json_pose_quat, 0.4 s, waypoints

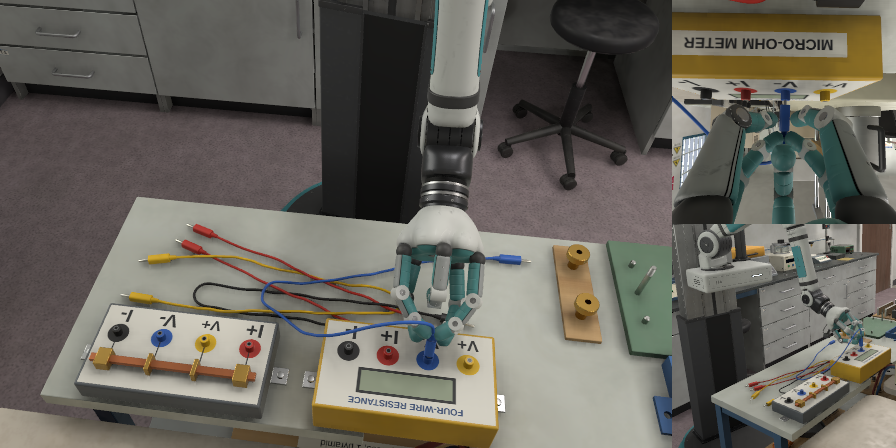R 648 268 118, 86 19 -48, 25 67 70, 21, tips 0 -26 146, 25 -8 147, 6 6 142, 12 -17 93, -7 -4 142. Base. Camera 1047 287 739, -63 -22 -75, -34 94 1
{"arm": {"position": [0.648, 0.268, 0.118], "rotation": [0.428, 0.300, 0.807, 0.275], "gripper": 0.021, "thumb": [0.000, -0.026, 0.146], "index": [0.025, -0.008, 0.147], "middle": [0.006, 0.006, 0.142], "ring": [0.012, -0.017, 0.093], "little": [-0.007, -0.004, 0.142]}, "base": [0.000, 0.000, 0.000]}

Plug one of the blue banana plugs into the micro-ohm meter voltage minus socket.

{"arm": {"position": [0.647, 0.267, 0.115], "rotation": [0.428, 0.300, 0.807, 0.274], "gripper": 0.022, "index": [0.025, -0.009, 0.147], "middle": [-0.005, -0.008, 0.130], "little": [0.008, 0.004, 0.129]}}
